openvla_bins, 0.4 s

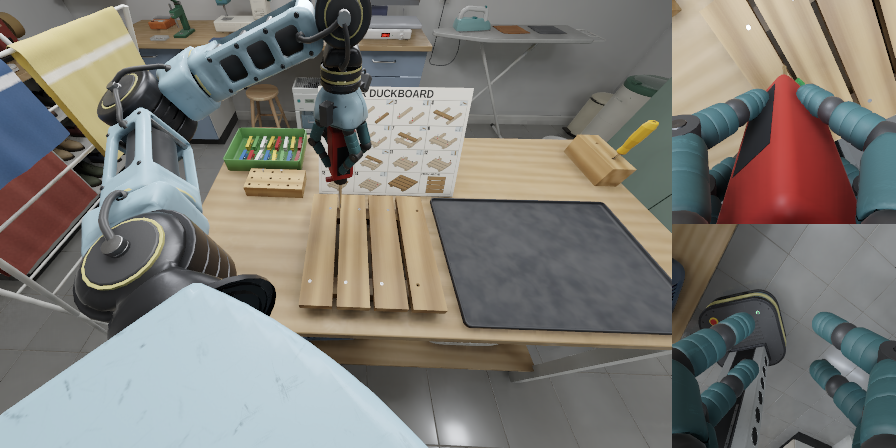R 462 295 279, 0 62 78, 56 65 -51, 36, tips 19 -26 131, 19 26 131, -19 26 131, -19 -26 131. L 7 -124 471, 0 62 78, 84 43 -34, 15, tips 22 15 128, 19 -16 130, -19 -15 129, -19 18 131. Base. Head 44 52. Camera 554, 0 -62 -78

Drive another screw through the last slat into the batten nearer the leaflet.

128 128 128 128 128 128 82 128 128 128 128 128 128 128 128 128 128 128 128 96 105 147 128 117 114 1 128 128 128 128 128 128 128 128 128 128 128 128 128 128 128 128 128
